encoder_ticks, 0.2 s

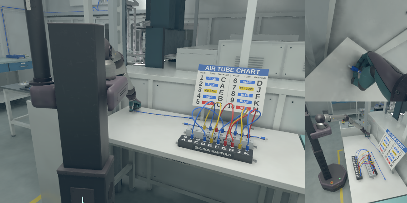R joints -4 101 -13 30 2 13 28, 789 -3 -3, 3 8 -100, 95 -30 0, 4, tips 17 32 106, 19 59 108, 6 44 74, -10 40 66, -22 39 59. Torso joints 883. Base. Camera -752 -289 554, 95 8 -29, 9 -100 2
2007,3202,1896,2387,2069,2195,2366,4,17,32,106,19,59,108,6,44,74,-10,40,66,-22,39,59,883,0,0,2048

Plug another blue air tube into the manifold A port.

2007,3201,1897,2388,2069,2195,2365,0,18,39,103,20,51,103,6,44,72,-10,40,65,-21,40,58,883,0,0,2048
